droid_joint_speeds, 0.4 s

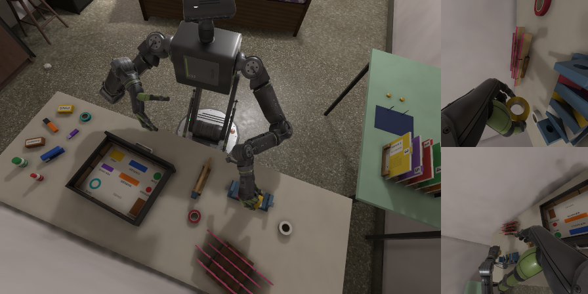R joints 54 36 -16 134 -111 82 -57, 413 -60 353, 8 99 -15, 91 -13 -38, 96, tips 15 -12 123, 21 106 124, 4 106 125, -13 107 122, -28 104 102. L joints 44 43 -34 106 7 -88 -6, 576 377 127, 21 75 -63, -96 26 0, 35, tips 15 -12 124, 15 -79 125, 6 -45 63, -10 -43 56, -22 -42 51. Torso joints 306. Base. Camera 788 229 1024, -42 -6 -91, -26 97 5

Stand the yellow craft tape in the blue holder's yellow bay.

[0.01, -0.01, -0.01, 0.00, -0.01, 0.01, 0.01, 0.00, 0.000, 0.000, 0.000, 0.000, 0.000, 0.000, 0.000, 0.000, 0.000, 0.000, 0.000, 0.000, 0.000, 0.000, 0.000, -0.01, 0.01, 0.01, 0.00, 0.01, 0.01, 0.00, 0.79, 0.000, 0.000, 0.000, 0.000, 0.000, 0.000, 0.000, 0.000, 0.000, 0.000, 0.000, 0.000, 0.000, 0.000, 0.000, 0.000, 0.036, -0.217, 0.312]
